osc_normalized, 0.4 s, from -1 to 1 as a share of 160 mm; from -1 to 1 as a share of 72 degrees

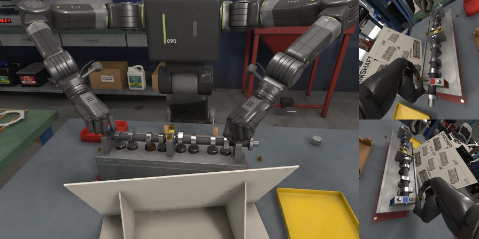R 477 -189 163, -1 0 -100, 47 88 0, 2, tips 18 34 106, 20 58 108, 7 45 63, -10 42 56, -22 42 51. L 473 205 163, -1 0 -100, -54 84 0, 2, tips 19 -34 106, 18 -57 108, 6 -44 63, -10 -42 56, -22 -42 51. Base. Camera 1079 128 582, -86 -13 -50, -13 99 -2

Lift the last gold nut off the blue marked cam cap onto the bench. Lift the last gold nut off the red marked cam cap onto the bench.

[-0.003, 0.012, 0.001, 0.001, -0.004, 0.310, 1.00, 0.000, 0.000, 0.000, 0.000, 0.000, 0.000, 0.000, 0.000, 0.000, 0.000, 0.000, 0.000, 0.000, 0.000, 0.000, -0.006, 0.006, 0.000, 0.002, 0.005, 0.306, 1.00, 0.000, 0.000, 0.000, 0.000, 0.000, 0.000, 0.000, 0.000, 0.000, 0.000, 0.000, 0.000, 0.000, 0.000, 0.000, 0.000, 0.000, 0.000]
